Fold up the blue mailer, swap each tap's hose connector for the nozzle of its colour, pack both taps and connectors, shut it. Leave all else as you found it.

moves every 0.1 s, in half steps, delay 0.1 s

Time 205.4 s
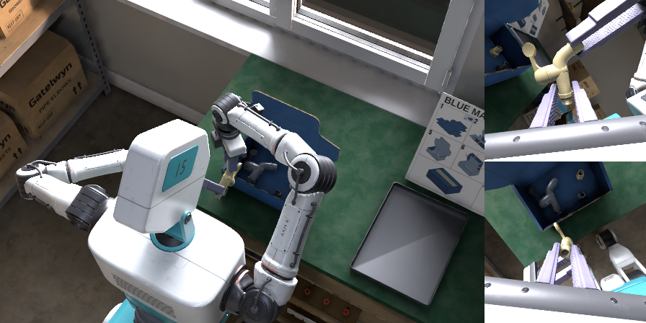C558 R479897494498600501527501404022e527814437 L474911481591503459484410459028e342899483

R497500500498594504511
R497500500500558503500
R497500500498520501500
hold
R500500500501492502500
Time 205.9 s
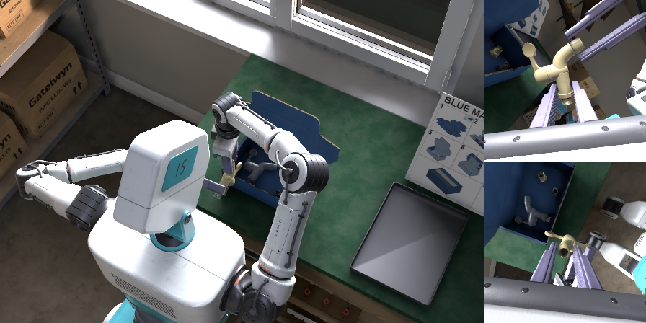C558 R478897494497600500471499404033e523810435 L474911481591503459485410459028e342899483

R500500500503454500500e511508502
R500500500502416499500
R500500500502400499500
R500500500503398500500e523524511
R500500500504398499500
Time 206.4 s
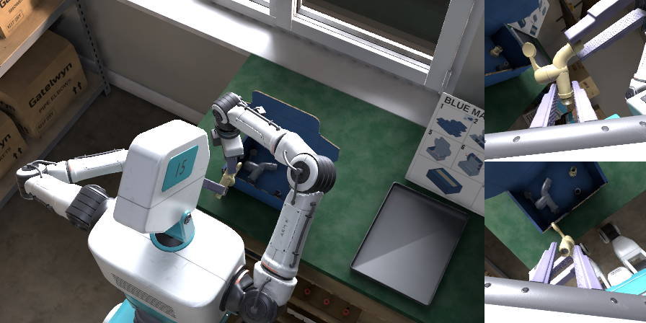C558 R478897494497600501543502410033e528815437 L474911481591503459485410459028e342899483

R500500500503398498500
R500500500502398499500e515528511
R500500500502398499500
R502500499503398498500
R500500500503398498500e513522508
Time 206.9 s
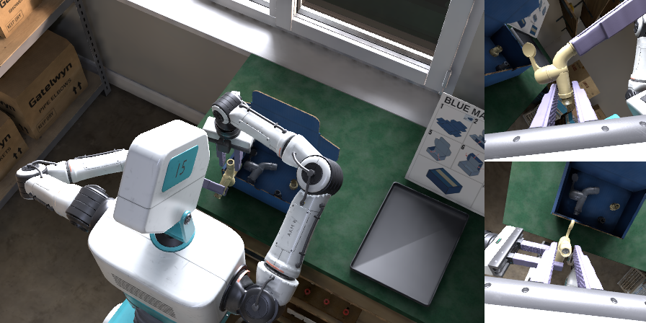C558 R478897494498600501599503486033e533823440 L474911481591503459485410459028e342900483

R500502500502398499500
R500502500502398499500e509522509
R500500500503398500500
R500498500503398500500
R500500500503398498500e505518506
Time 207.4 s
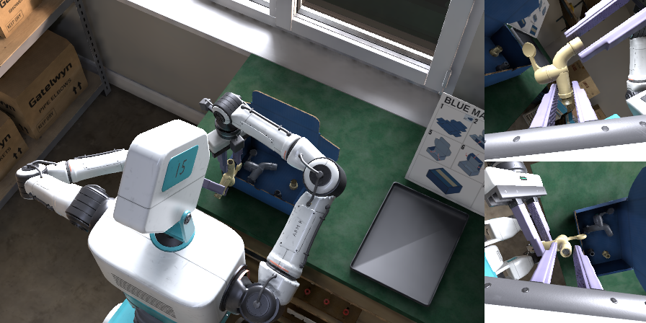C558 R478897493497600501566502575033e536830443 L474911481591503459485410459028e342899483

R500502500503398498500
R499500498503398498500
R500500500503398500500e505518506
R500500500502398499500
R501500502503398498500
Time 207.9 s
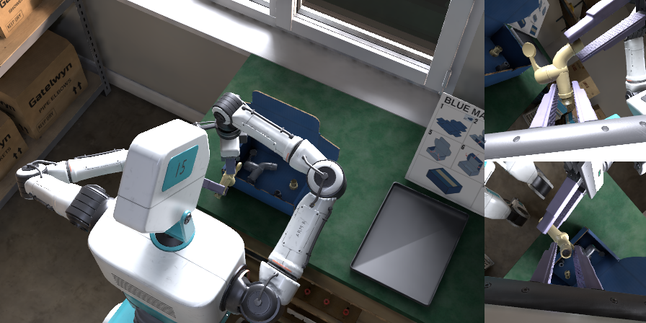C558 R478897494497600501474499597033e537835445 L474911481591503459484410459028e342899483

R500502500503396500500e504518505
R500500500503404500500
R500498500502442499500
R500500500502480499500
hold
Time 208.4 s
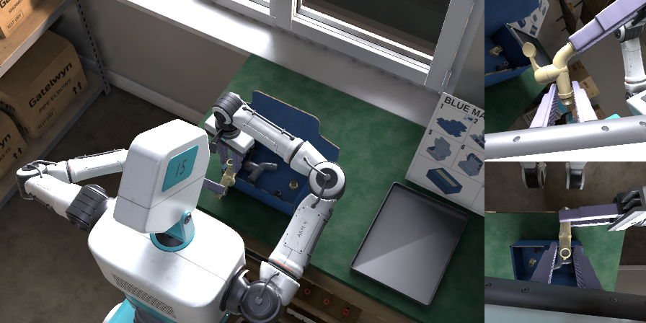C558 R478897494497600501420497560033e538839446 L474911481591503459484410459028e342899483

hold
R500500500500502500467
hold
hold
hold
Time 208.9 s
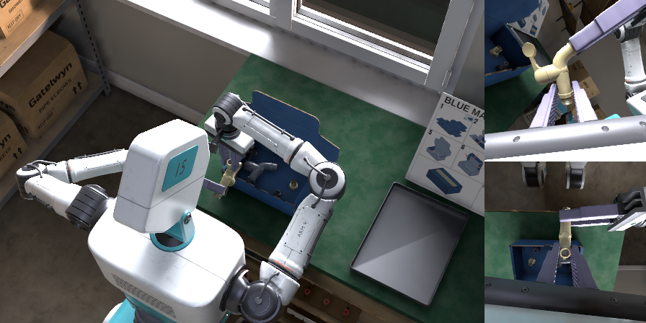C558 R478897494497600501420497560023e538839446 L474911481591503459484410459028e342899483

R500500500500506500500
R500500500498544501500
R500500500497584502500e496482495
R500500500496600501500
R499500498497602500500
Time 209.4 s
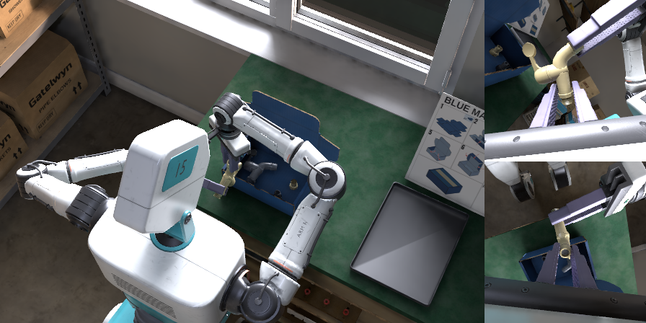C558 R478897494497600501453498588022e538837445 L474911481591503459485410459028e342899483

R499500498497602500500e495480494
R499500498497602502500
R500500500497602502500e495478494
R500500500496602501500
R499500498496602501500
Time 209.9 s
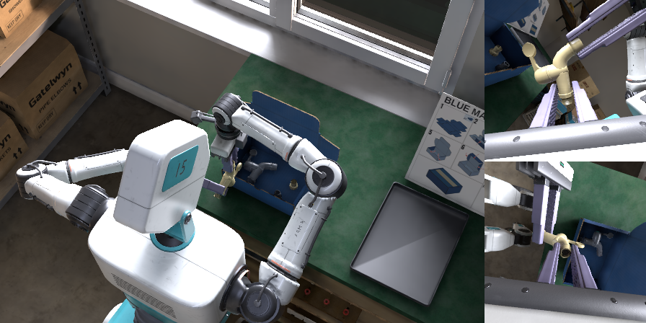C558 R478897494498600502556500583022e536830443 L474911481591503459485410459028e342899483

R499500498497602502500e493478493
R499500498497602502500
R499500498495602504500e490476493
R499500498495602504500
R499500498497602502500
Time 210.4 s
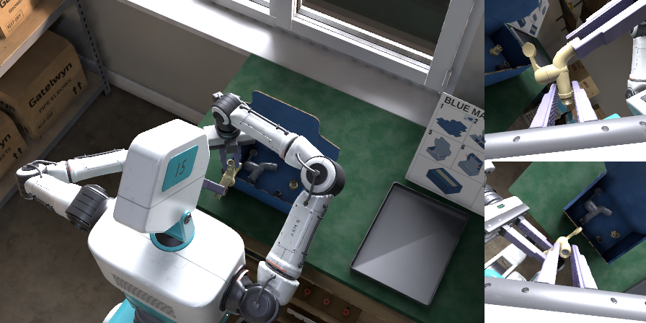C558 R478898494498600501600502509022e534825441 L474911481591503459485410459028e342899483

R499500498497602502500e486474491
R499500498497602502500
R497500500497604502500
R497500500497604502500e482472488
R499500498497602502500
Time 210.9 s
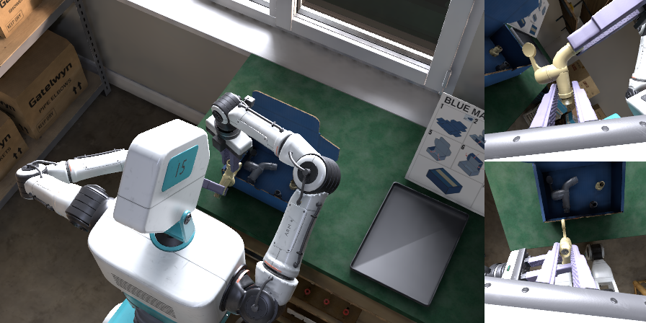C558 R478898494498600500562502422023e530818439 L474911481591503459484410459028e342899483

R498500501498604501500
R501500502498606501500e475470486
R500500500498598501500
R498500501500560500500
R501500502500520500500
